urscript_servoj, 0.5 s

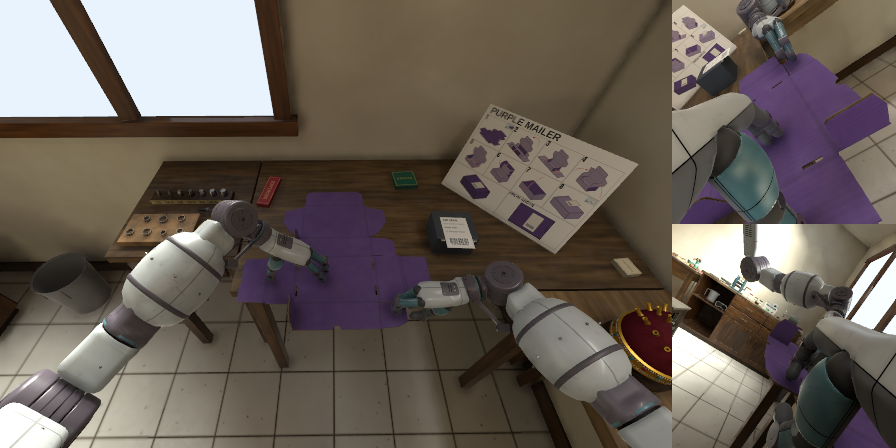R joints 14 42 -23 94 114 -69 -93, 463 -178 -9, -1 57 -82, -1 82 57, 19, tips 24 31 133, 25 86 135, 9 55 93. L joints 33 33 -33 100 70 -77 -55, 561 109 21, 1 -1 -100, -3 100 -1, 119, tips 21 13 151, 30 -130 153, 6 -129 154. Torso joints 551. Base. Head 0 49. Camera 128 0 728, 66 0 -75, 0 -100 0
servoj([0.2530, 0.7380, -0.4029, 1.6368, 1.9972, -1.2074, -1.6246]) # right
rq_move(214) # right
set_thumb([0.024, 0.031, 0.133]) # right
set_index([0.025, 0.086, 0.135]) # right
set_middle([0.009, 0.055, 0.093]) # right
servoj([0.5730, 0.5730, -0.5807, 1.7504, 1.2198, -1.3501, -0.9673]) # left
rq_move(0) # left
set_thumb([0.021, 0.013, 0.151]) # left
set_index([0.030, -0.130, 0.153]) # left
set_middle([0.006, -0.129, 0.154]) # left
set_torso([0.551])
set_base([0.000, 0.000, 0.0000])
set_head([-0.0009, 0.8486])

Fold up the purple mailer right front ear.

servoj([0.2616, 0.7330, -0.4061, 1.6377, 1.9923, -1.2056, -1.6175]) # right
rq_move(213) # right
servoj([0.5879, 0.5666, -0.6033, 1.7421, 1.1852, -1.3663, -0.9451]) # left
set_thumb([0.022, 0.013, 0.152]) # left
set_middle([0.004, -0.135, 0.154]) # left
